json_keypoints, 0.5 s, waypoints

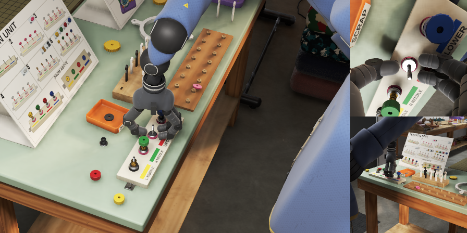R 568 110 885, 0 0 -100, -81 -59 0, 28, tips 0 -26 159, 15 24 160, -15 26 160. Base. Camera -86 1071 2071, 37 -62 -69, -82 -56 6
{"arm": {"points": [568.7, 110.1, 1005.3, 587.6, 124.0, 885.2, 548.7, 95.9, 885.4], "thumb": [0.0, -25.7, 158.7], "index": [15.2, 23.8, 160.1], "middle": [-15.2, 25.7, 160.2]}, "base": [0.0, 0.0, 0.000]}

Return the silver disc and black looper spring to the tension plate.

{"arm": {"points": [569.2, 109.7, 1028.1, 588.3, 123.7, 908.0, 549.0, 95.3, 908.2], "thumb": [0.0, -25.5, 158.7], "index": [15.2, 24.7, 160.1], "middle": [-15.2, 24.7, 160.2]}}
